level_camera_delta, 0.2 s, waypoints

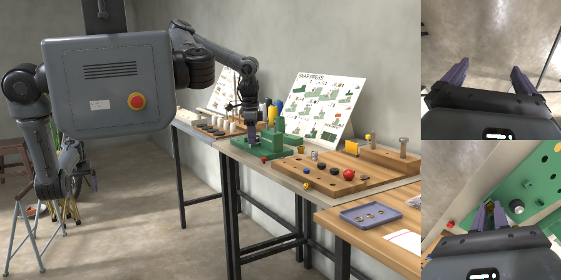R 136 415 1477, 0 100 0, 18 0 98, 19. L -583 595 1514, 0 100 0, -98 0 -19, 94. Base. Camera 1268, -2 26 96, 100 7 0

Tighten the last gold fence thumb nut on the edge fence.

R502500499500552500481 L501500499 B500500500
